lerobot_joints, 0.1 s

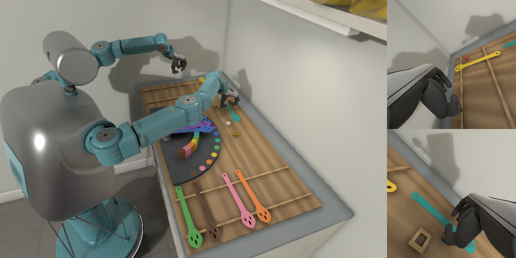R joints 111 18 -98 42 66 -66 60, 792 -260 23, 0 0 -100, 88 -48 0, 13, tips 17 27 106, 17 67 108, 7 43 74. L joints 121 7 -95 49 76 -69 46, 757 73 123, 0 0 -100, -100 -1 0, 13, tips 17 -28 106, 17 -67 108, 6 -43 74. Torso joints 125. Base. Camera -49 -745 719, 56 49 -67, 66 -75 1
{"right_j1.pos": 110.8, "right_j2.pos": 17.9, "right_j3.pos": -98.1, "right_j4.pos": 41.5, "right_j5.pos": 65.7, "right_j6.pos": -66.0, "right_j7.pos": 59.7, "right_grip.pos": 13, "right_thumb_x.pos": 17.1, "right_thumb_y.pos": 27.5, "right_thumb_z.pos": 106.2, "right_index_x.pos": 17.1, "right_index_y.pos": 67.0, "right_index_z.pos": 108.2, "right_middle_x.pos": 6.5, "right_middle_y.pos": 43.1, "right_middle_z.pos": 74.2, "left_j1.pos": 121.1, "left_j2.pos": 7.3, "left_j3.pos": -95.3, "left_j4.pos": 49.2, "left_j5.pos": 76.1, "left_j6.pos": -68.7, "left_j7.pos": 46.3, "left_grip.pos": 13, "left_thumb_x.pos": 17.3, "left_thumb_y.pos": -27.5, "left_thumb_z.pos": 106.3, "left_index_x.pos": 17.2, "left_index_y.pos": -66.7, "left_index_z.pos": 108.2, "left_middle_x.pos": 6.2, "left_middle_y.pos": -43.5, "left_middle_z.pos": 73.9, "t1.pos": 125.3, "forward.pos": 0.0, "left.pos": 0.0, "turn_left.pos": 0.0}

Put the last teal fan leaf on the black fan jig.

{"right_j1.pos": 109.4, "right_j2.pos": 17.6, "right_j3.pos": -98.0, "right_j4.pos": 40.8, "right_j5.pos": 65.0, "right_j6.pos": -64.7, "right_j7.pos": 60.0, "right_grip.pos": 13, "right_thumb_x.pos": 17.5, "right_thumb_y.pos": 26.8, "right_thumb_z.pos": 106.2, "right_index_x.pos": 17.0, "right_index_y.pos": 67.1, "right_index_z.pos": 108.2, "right_middle_x.pos": 6.5, "right_middle_y.pos": 43.2, "right_middle_z.pos": 73.6, "left_j1.pos": 121.1, "left_j2.pos": 7.3, "left_j3.pos": -95.3, "left_j4.pos": 49.2, "left_j5.pos": 76.1, "left_j6.pos": -68.7, "left_j7.pos": 46.3, "left_grip.pos": 13, "left_thumb_x.pos": 17.5, "left_thumb_y.pos": -27.6, "left_thumb_z.pos": 106.9, "left_index_x.pos": 17.0, "left_index_y.pos": -66.7, "left_index_z.pos": 108.1, "left_middle_x.pos": 6.2, "left_middle_y.pos": -43.6, "left_middle_z.pos": 73.3, "t1.pos": 125.3, "forward.pos": -0.1, "left.pos": -0.1, "turn_left.pos": 0.0}
